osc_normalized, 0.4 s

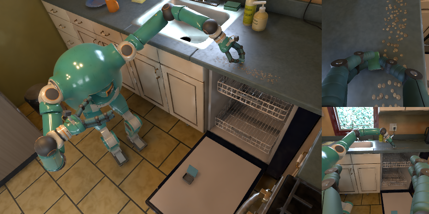R 458 -105 1078, -15 99 -7, 99 15 3, 126, tips 0 -75 146, 12 74 147, -12 74 147. L 585 622 931, 61 32 -73, 28 -94 -19, 13, tips 0 15 144, 12 -9 143, -12 -20 147. Camera 1118 -197 1729, -56 31 -77, 63 77 -15

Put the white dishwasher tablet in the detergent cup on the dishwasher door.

[0.000, 0.000, 0.000, 0.000, 0.000, 0.000, -1.00, 0.000, 0.000, 0.000, 0.000, 0.000, 0.000, 0.000, 0.000, 0.000, 0.001, -0.001, 0.142, 0.000, 0.000, 0.000, 1.00, 0.000, 0.000, 0.000, 0.000, 0.000, 0.000, 0.000, 0.004, -0.006]
